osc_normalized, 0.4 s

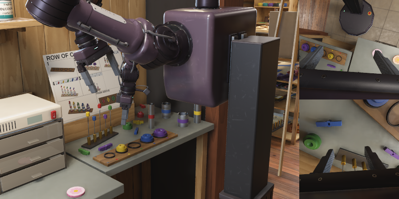R 542 -147 85, 11 7 -99, -58 81 0, 66. L 297 200 370, -26 -27 -93, -8 96 -26, 110. Base. Camera -532 1008 654, 60 -75 -29, -78 -63 -1

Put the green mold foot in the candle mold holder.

[0.330, -0.431, -0.061, 0.055, -0.075, -0.231, -0.19, 0.000, -0.003, 0.000, 0.000, 0.000, 0.000, -1.00, 0.000, 0.000, 0.000]
